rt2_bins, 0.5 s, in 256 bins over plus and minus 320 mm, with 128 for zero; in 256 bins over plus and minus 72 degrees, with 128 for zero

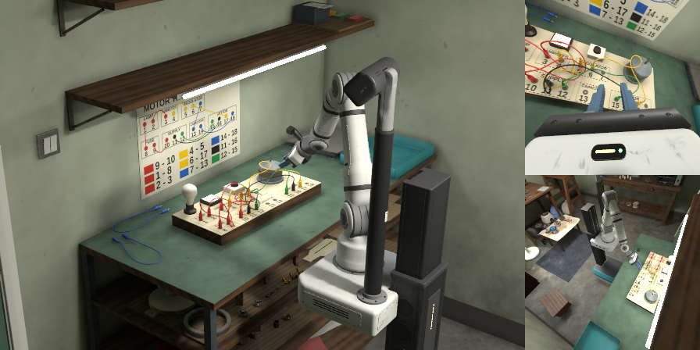R 564 -285 212, 76 -12 -63, 16 -92 37, 28. Base. Camera -1007 1899 1337, 56 -73 -40, -79 -61 1

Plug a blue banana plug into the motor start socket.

0 158 178 133 84 148 174 189 128 128 128
